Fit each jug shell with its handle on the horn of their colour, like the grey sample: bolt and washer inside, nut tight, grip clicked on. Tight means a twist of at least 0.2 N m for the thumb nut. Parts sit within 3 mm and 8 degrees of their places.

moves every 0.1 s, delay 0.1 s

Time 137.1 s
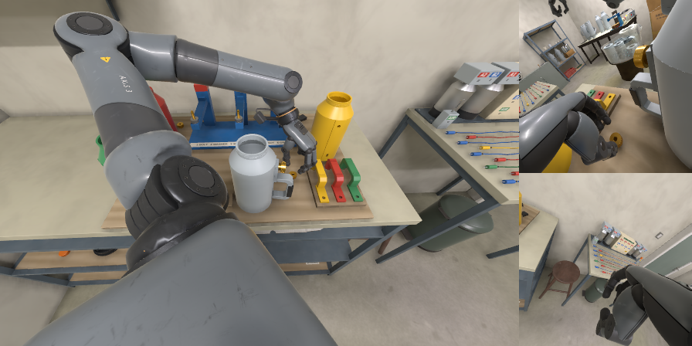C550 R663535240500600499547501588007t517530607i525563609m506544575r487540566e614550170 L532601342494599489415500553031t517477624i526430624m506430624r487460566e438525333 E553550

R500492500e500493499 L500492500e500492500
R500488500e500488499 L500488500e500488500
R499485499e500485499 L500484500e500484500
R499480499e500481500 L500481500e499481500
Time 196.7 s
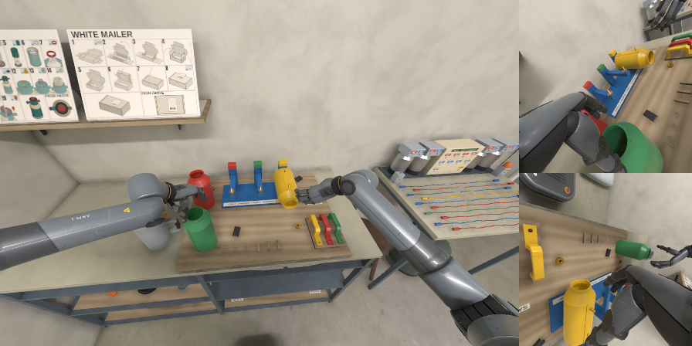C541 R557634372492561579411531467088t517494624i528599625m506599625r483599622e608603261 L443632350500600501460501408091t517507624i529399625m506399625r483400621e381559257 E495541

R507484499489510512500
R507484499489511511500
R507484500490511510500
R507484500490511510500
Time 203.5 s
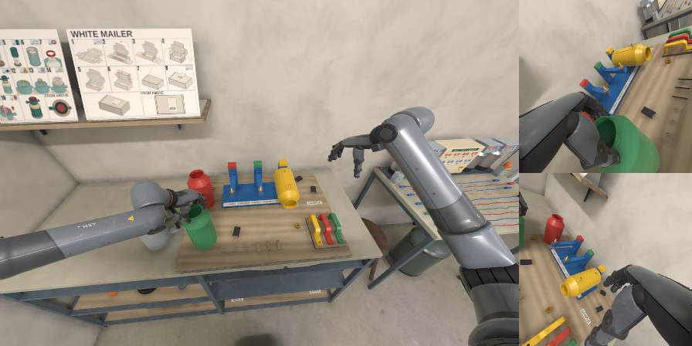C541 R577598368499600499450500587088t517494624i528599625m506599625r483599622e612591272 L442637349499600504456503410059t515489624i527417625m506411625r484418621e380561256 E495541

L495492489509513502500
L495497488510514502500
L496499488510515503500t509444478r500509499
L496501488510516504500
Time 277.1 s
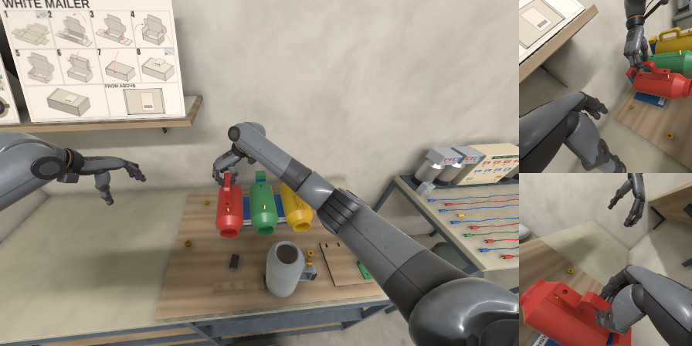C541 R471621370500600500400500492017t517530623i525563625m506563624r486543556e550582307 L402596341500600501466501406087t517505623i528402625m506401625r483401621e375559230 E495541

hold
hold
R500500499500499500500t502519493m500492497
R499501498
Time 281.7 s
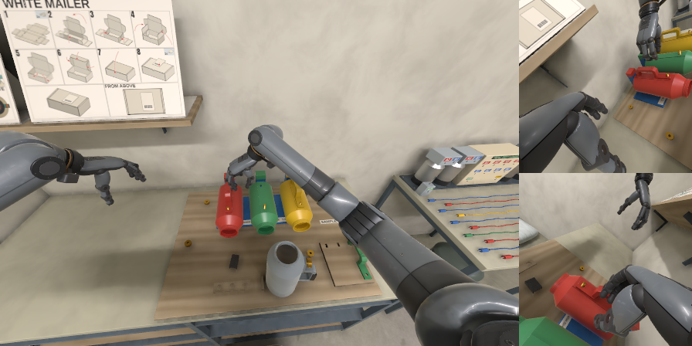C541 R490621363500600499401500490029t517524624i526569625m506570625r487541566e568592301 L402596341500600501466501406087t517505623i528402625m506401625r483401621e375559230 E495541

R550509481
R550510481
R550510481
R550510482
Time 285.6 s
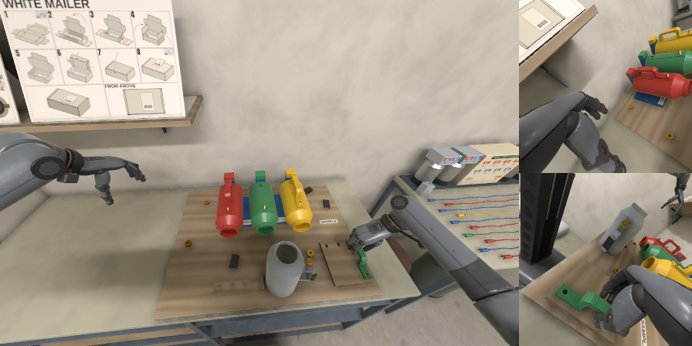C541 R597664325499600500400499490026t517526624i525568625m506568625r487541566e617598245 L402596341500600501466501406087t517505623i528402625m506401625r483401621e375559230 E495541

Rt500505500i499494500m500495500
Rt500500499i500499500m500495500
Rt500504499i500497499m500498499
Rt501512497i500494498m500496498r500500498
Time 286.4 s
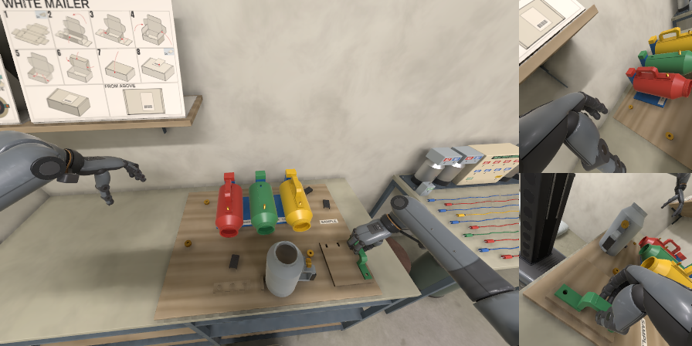C541 R597664325499600500400499490017t516530623i525563625m506564624r487541564e617598245 L402596341500600501466501406087t517505623i528402625m506401625r483401621e375559230 E495541

hold
Rr500500497
R500499500
R500496499
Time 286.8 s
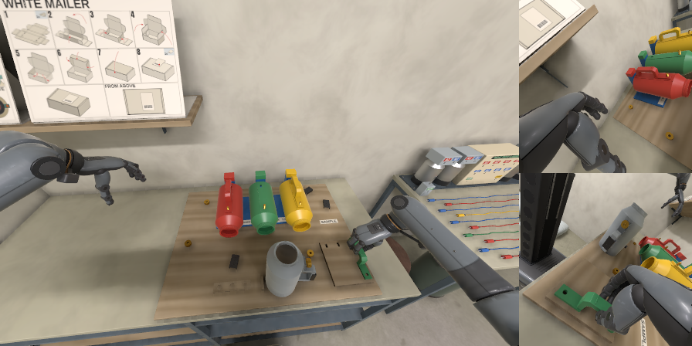C541 R597663325499600500400499490017t516530623i525563625m506563625r487541560e617598245 L402596341500600501466501406087t517505623i528402625m506401625r483401621e375559230 E495541

R500491499r500501498
R497483501
R493475503
R486468507i499489496m500491496r500501499
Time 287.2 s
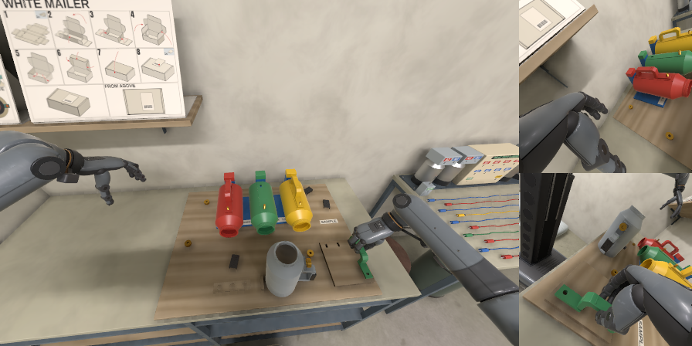C541 R596658325499600500400499490017t517530623i525563625m506563625r487542558e618596245 L402596341500600501466501406087t517505623i528402625m506401625r483401621e375559230 E495541

R478465511
R470464516
R465464519499500501500
R463464520
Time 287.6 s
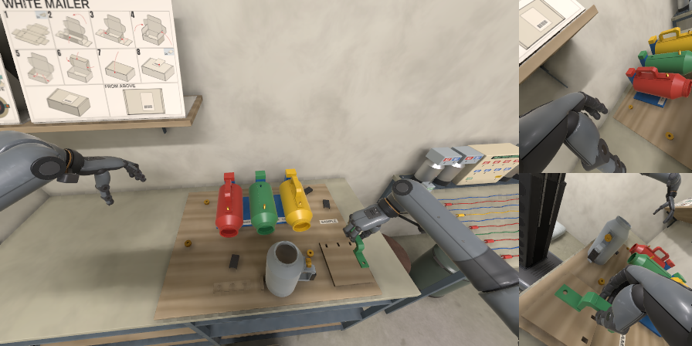C541 R586643331499600500400499490017t517530623i525563625m506563624r486542557e618594251 L402596341500600502466501406087t517505623i528402625m506401625r483401621e375559230 E495541

R462464520
R462464519
R463464520
R462465520
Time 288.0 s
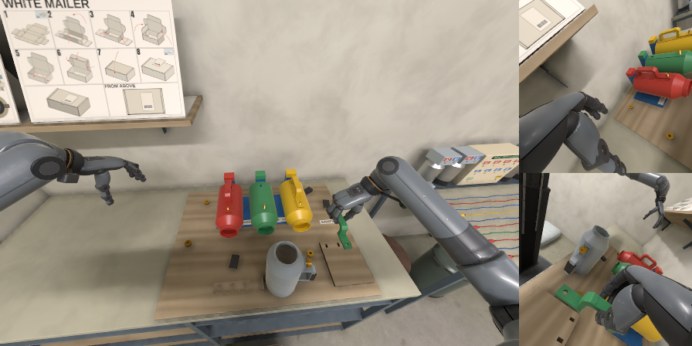C541 R569627339499600499400499490017t517530623i525563625m506563624r486542557e615593263 L402596341500600501466501406087t517505623i528402625m506401625r483401621e375559230 E495541

R461466521500501501500
R460469522
R460472522
R458479523501500501500
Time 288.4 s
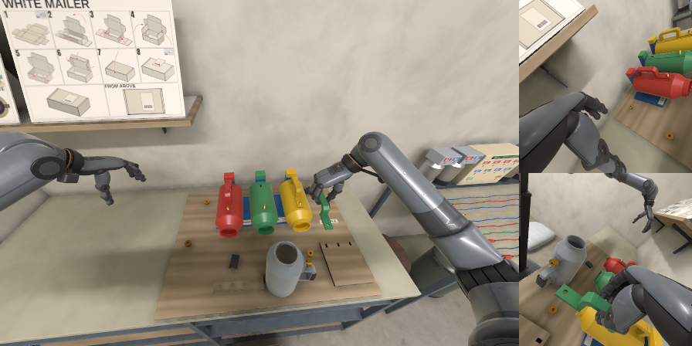C541 R552613348499600498400498491017t517530623i525563625m506563624r486542557e608590279 L402596341500600501466501406087t517505623i528402625m506401625r483401621e375559230 E495541

R455487524
R453496525
R453503525
R453508526
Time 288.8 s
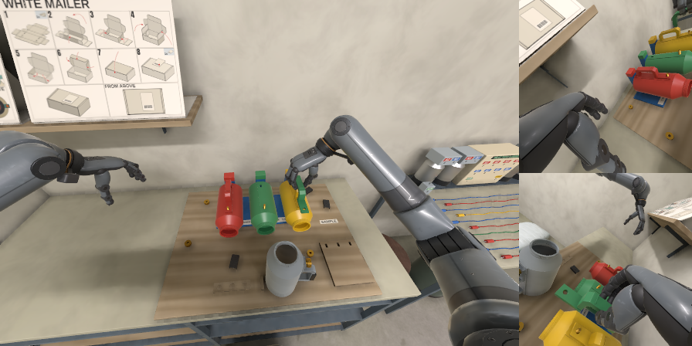C541 R532609359498600498400498490017t517530623i525563625m506563624r486542557e595588292 L402596341500600501466501406087t517505623i528402625m506401625r483401621e375559230 E495541

R453511526501501501500
R455513524
R460515521
R471516516
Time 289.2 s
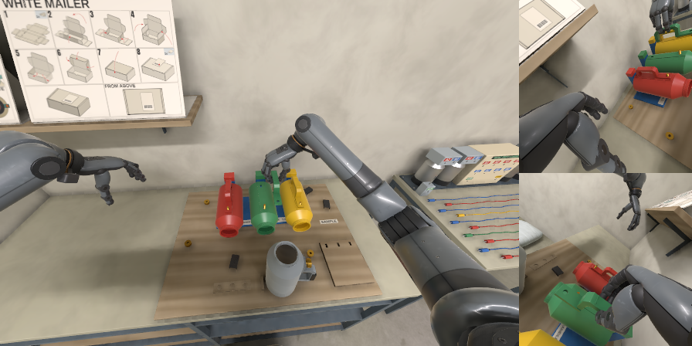C541 R512614369498600498400498491017t517530623i525563625m506563624r486542557e579586302 L402596341500600501466501406087t517505623i528402625m506401625r483401621e375559230 E495541

R482517510
R493514505
R499509502
R501504500
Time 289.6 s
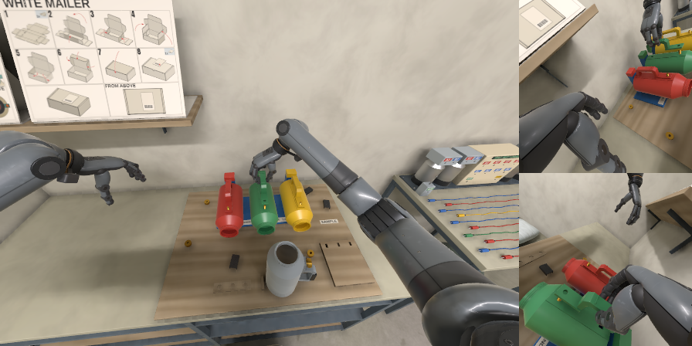C541 R506620373498600499400498491017t517530623i525563625m506563624r486542557e574587303 L402596341500600501466501406087t517505623i528402625m506401625r483401621e375559230 E495541

hold
hold
hold
R499501499500499500500
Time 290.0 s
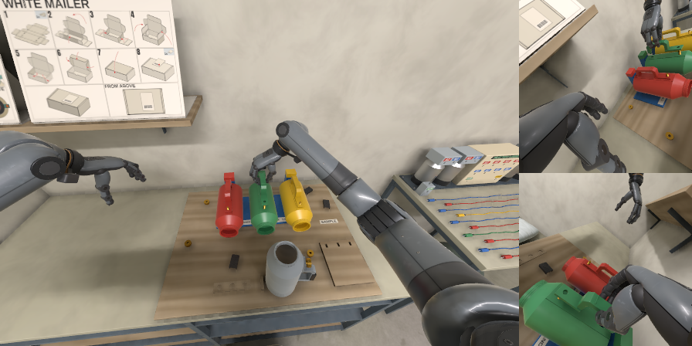C541 R506621373498600499400498491017t517530623i525563625m506563624r486542557e574587303 L402596341500600501466501406087t517505623i528402625m506401625r483401621e375559230 E495541

R499502499500498500500
R499503499499498500500
R499504499499498500500
R499507499
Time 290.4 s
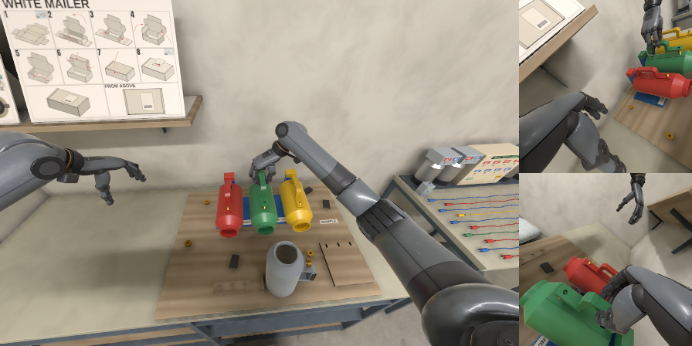C541 R505622373498600498401498489017t517530623i525563625m506563624r486542557e573587303 L402596341500600501466501406087t517505623i528402625m506401625r483401621e375559230 E495541

R500509499
R500511500
R501511500
R501509500
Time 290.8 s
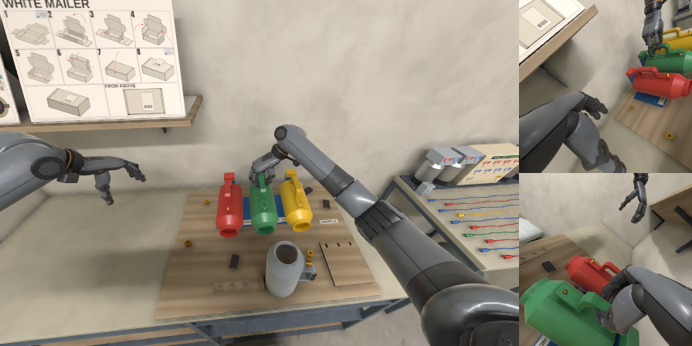C541 R505626372498600498401498488017t517530623i525563625m506563624r486542557e572588303 L402596341500600501466501406087t517505623i528402625m506401625r483401621e375559230 E495541

R500505500
hold
hold
hold
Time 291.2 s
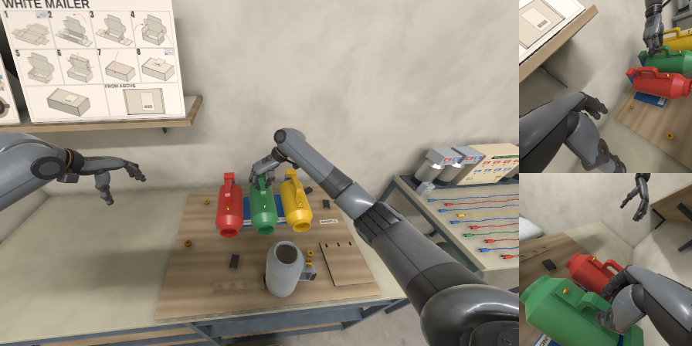C541 R505628372498600498401498488017t517530623i525563625m506563624r486542557e572588303 L402596341500600501466501406087t517505623i528402625m506401625r483401621e375559230 E495541

hold
R501501500500501500500
hold
R501500501500501500500t502514496i499492497m500493497
Rt500505499i500497499m500498499
R501501501t500499500i500501500m500501500
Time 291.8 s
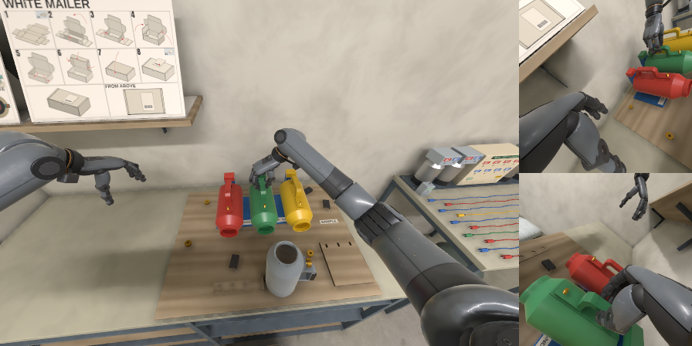C541 R505628373498600498401498489018t517529623i525563625m506564624r486542557e572589302 L402596341500600502466501406087t517505623i528402625m506401625r483401621e375559230 E495541

Rt500499500i500501500m500501500
Rt500498500i500502500m500502500
Rt500498500i500502500m500502500
Rt500494500i501506500m500506500r500499501
Ri501506500r500499505
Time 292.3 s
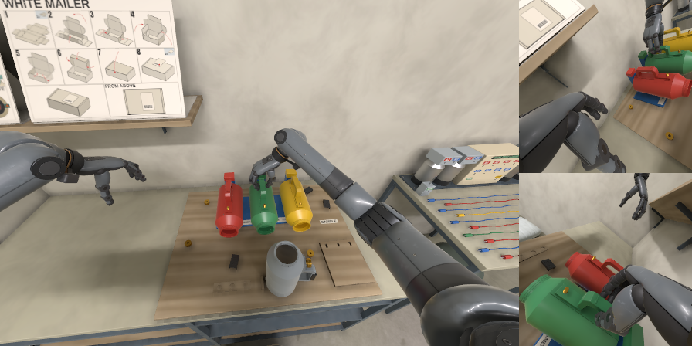C541 R505628373498600498401498489025t516526623i525567625m506567624r487542557e572589302 L402596341500600501466501406087t517505623i528402625m506401625r483401621e375559230 E495541

Rr500498506
Rm500502500r500499506
R500499500r500499505
R500496500
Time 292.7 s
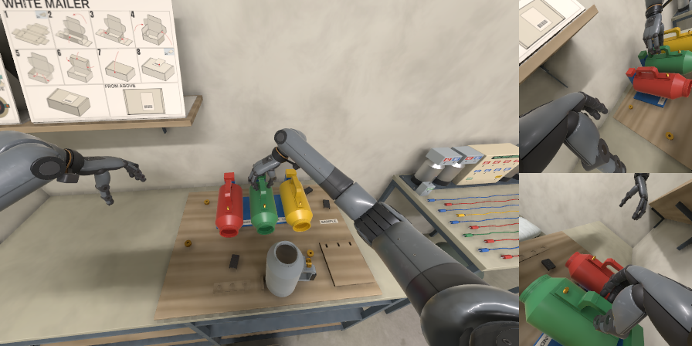C541 R505628373498600498401498489033t516522623i526572625m506572624r487540564e572589302 L402596341500600501466501406087t517505623i528402625m506401625r483401621e375559230 E495541

R500492500r500500502
R500487500
R501484500
R501486499
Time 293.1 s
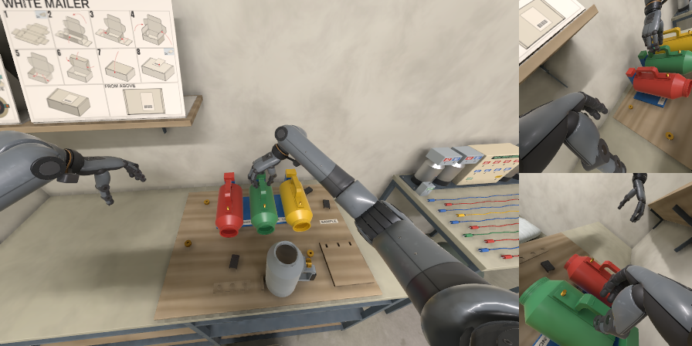C541 R505623373498600498401498489033t516522623i526572625m506572625r487540566e573587303 L402596341500600501466501406087t517505623i528402625m506401625r483401621e375559230 E495541

R500490499
R500495500
hold
hold
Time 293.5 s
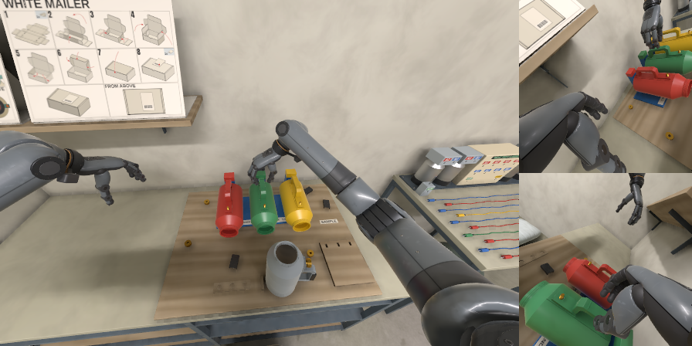C541 R505620373498600498401498489033t516522623i526572625m506572625r487540566e573586303 L402596341500600501466501406087t517505623i528402625m506401625r483401621e375559230 E495541

R504498495500499500500t500498500i500502500m500502500
R510497489500497500500
R520497480500494500500i500501500m500501500
R528499472500491500500
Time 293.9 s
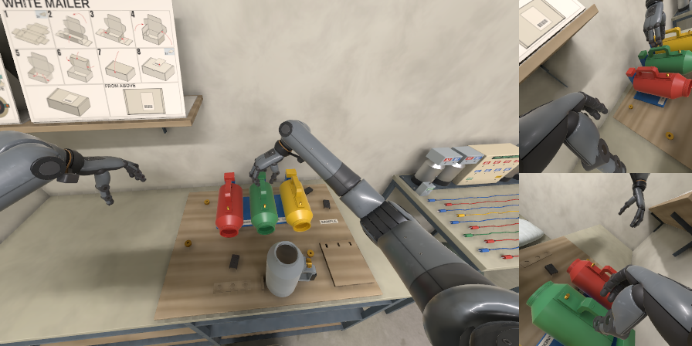C541 R510619368498600499401498485037t516520623i526573625m506573625r487540566e578588301 L402596341500600501466501406087t517505623i528402625m506401625r483401621e375559230 E495541

R534506466500489500500
R536512463500488500500
R536518462500488500500
R536522463499489499500
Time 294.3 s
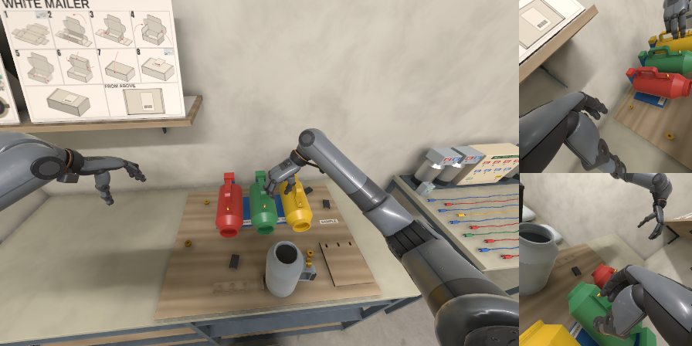C541 R525624354498600500405498469037t516520623i526573625m506573625r487540566e592594290 L402596341500600501466501406087t517505623i528402625m506401625r483401621e375559230 E495541

R536524463499489499500
R536525464500488499500
R534527465500489500500
R532530467499490500500
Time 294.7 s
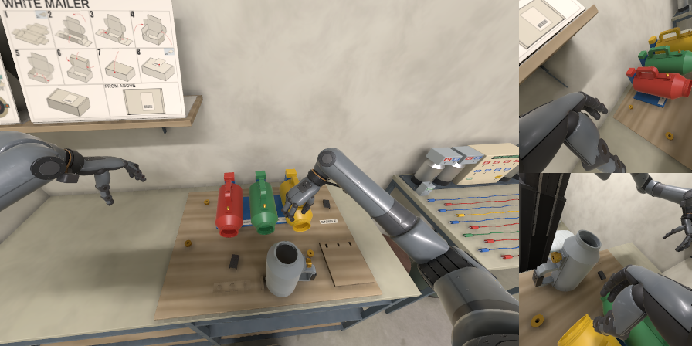C541 R540634338498600500411498454037t516520623i526573625m506573625r487540566e603597277 L402596341500600501466501406087t517505623i528402625m506401625r483401621e375559230 E495541

R528536471499491499500
R523541477500492499500
R518543483500494500500
R513542488499496500500
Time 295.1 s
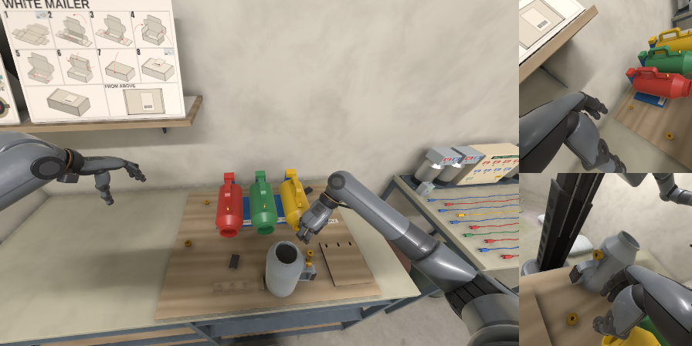C541 R550651328499600500417499444037t516520623i526573625m506573625r487540566e608600267 L402596341500600502466501406087t517505623i528402625m506401625r483401621e375559230 E495541

R507535492
R504528496500499499500
R502518499
R500511500
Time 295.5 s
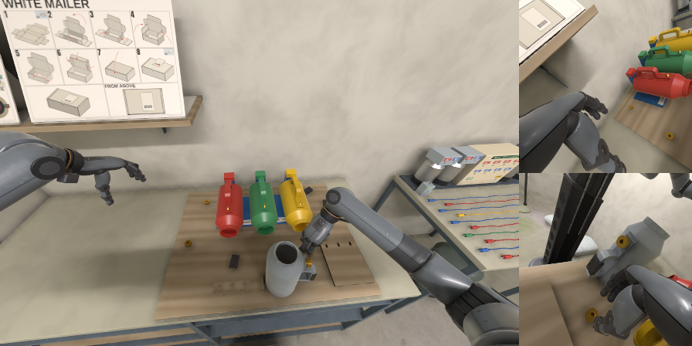C541 R553664326499600499418499442037t516520623i526573625m506573625r487540566e607602265 L402596341500600501466501406087t517505623i528402625m506401625r483401621e375559230 E495541

hold
R500501500
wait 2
R500502500
R500505500
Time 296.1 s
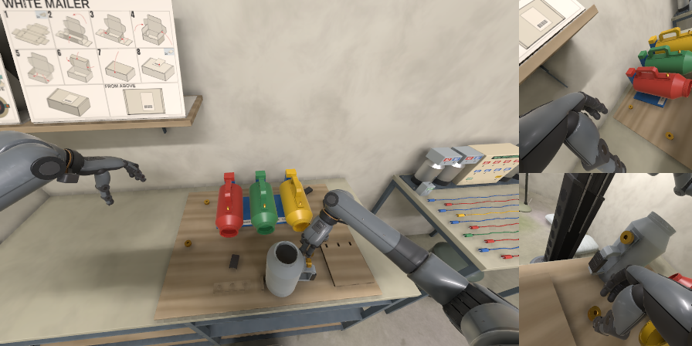C541 R553665326499600499418499442037t516520623i526573625m506573625r487540566e606603265 L402596341500600501466501406087t517505623i528402625m506401625r483401621e375559230 E495541

R501510500
R501515500501499500500
R500516500
R500514500
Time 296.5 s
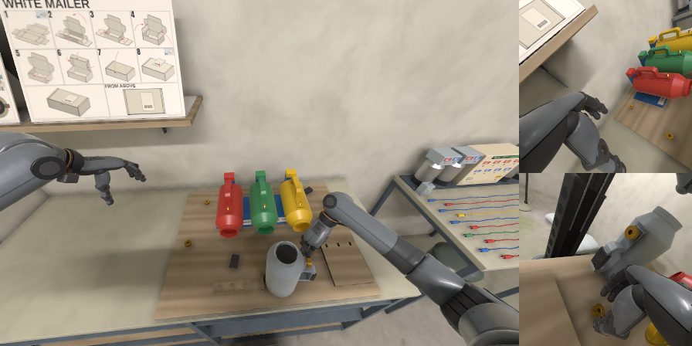C541 R553670326499600500419499442037t516520623i526573625m506573625r487540566e605604265 L402596341500600501466501406087t517505623i528402625m506401625r483401621e375559230 E495541

R500509500
R500505500
R500502500
hold
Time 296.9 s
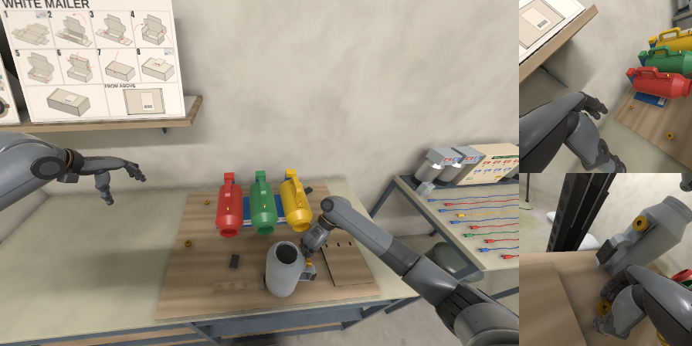C541 R553674326499600500419499442037t516520623i526573625m506573625r487540566e604605265 L402596341500600501466501406087t517505623i528402625m506401625r483401621e375559230 E495541

hold
Rt500505500i500495500m500495500
hold
Ri500495500m500495500
Rt500504500i499495500m500495500
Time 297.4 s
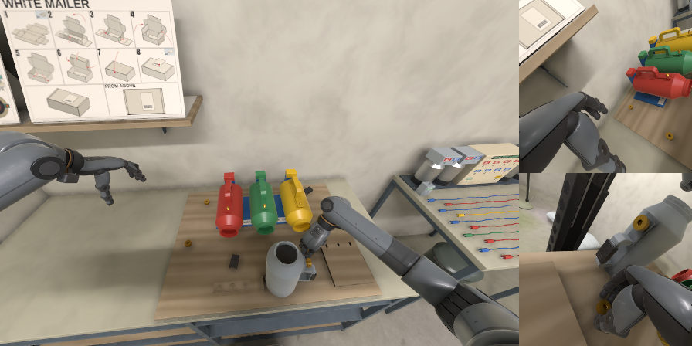C541 R553674326499600500419499442027t516525623i525568625m506569625r487540566e604605265 L402596341500600501466501406087t517505623i528402625m506401625r483401621e375559230 E495541

Rt500504500i500495500m500495500
Ri499495500m500495500
Rt500504500i499494500m500495500
Rt501500500i500499500m500499500
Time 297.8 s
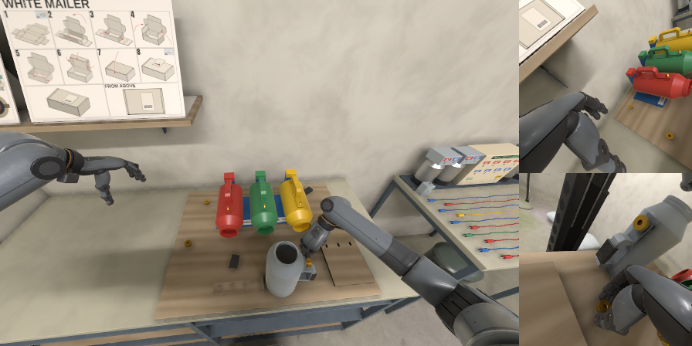C541 R553674326499600500419499442020t516527624i525563625m506564625r487540566e604605265 L402596341500600501466501406087t517505623i528402625m506401625r483401621e375559230 E495541

Rt501504499i500498499m500499499
Rt501509497i500497498m500497498r500500497
Rt501511497i500495498m500496498
Rr500500497
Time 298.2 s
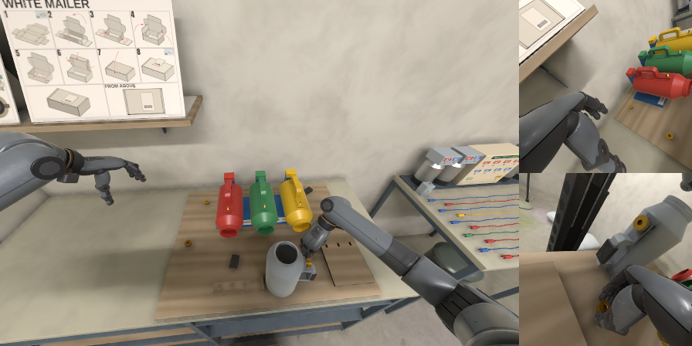C541 R553674326499600500419499442018t517528623i525563624m506563624r487540564e604605265 L402596341500600501466501406087t517505623i528402625m506401625r483401621e375559230 E495541

Rm500495498r500500497
Rr500500497
Rr500500497
hold
